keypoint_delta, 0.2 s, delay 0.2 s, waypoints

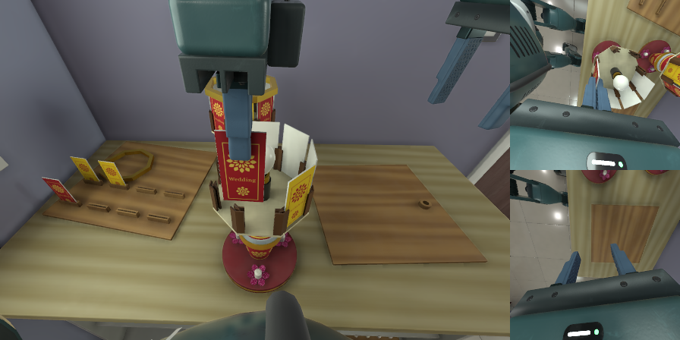R 249 111 243, 0 100 0, -27 0 96, 56. L -14 123 178, -1 100 0, 7 0 100, 1. Base. Head 6 41. Camera 483, 0 66 75, 100 0 0

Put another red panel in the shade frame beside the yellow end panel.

R500500500 L519512500502500495503500504 B500500500 E500500
